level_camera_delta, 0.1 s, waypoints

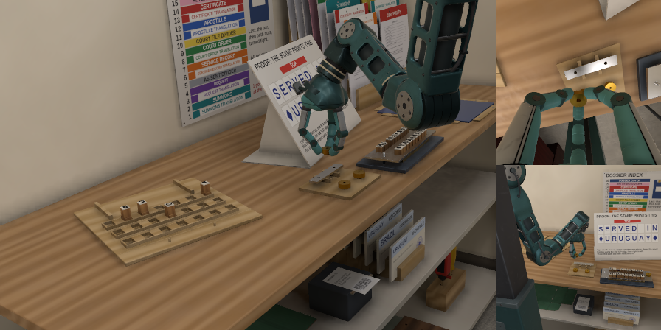R 138 421 1250, -1 100 0, 100 1 8, 21, tips 0 -18 152, 16 9 152, -18 10 152. Base. Camera 519, -3 34 94, 100 8 0

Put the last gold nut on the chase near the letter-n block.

R565502546501502500486t500508497i488495494m512493494 B500500500
